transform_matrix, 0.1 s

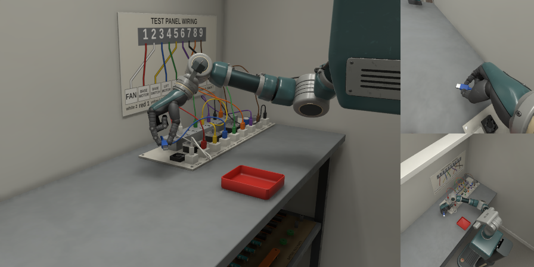R 548 -53 105, -27 30 -92, 74 67 0, 3, tips 15 35 124, 15 61 125, 7 45 63, -10 42 56, -22 41 51. Base. Camera -36 701 399, 51 -81 -28, -84 -53 1
matrix: -0.616 0.740 -0.271 0.548 0.677 0.673 0.299 -0.053 0.403 0.001 -0.915 0.105; gripper: 0.003; thumb: 0.015 0.035 0.124; index: 0.015 0.061 0.125; middle: 0.007 0.045 0.063; ring: -0.010 0.042 0.056; little: -0.022 0.041 0.051
base: 0.000 0.000 0.000

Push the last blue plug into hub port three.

matrix: -0.784 0.576 -0.233 0.544 0.551 0.818 0.166 -0.071 0.286 0.002 -0.958 0.134; gripper: 0.000; thumb: 0.017 0.048 0.120; index: 0.017 0.048 0.121; ring: -0.010 0.043 0.055; little: -0.021 0.041 0.051
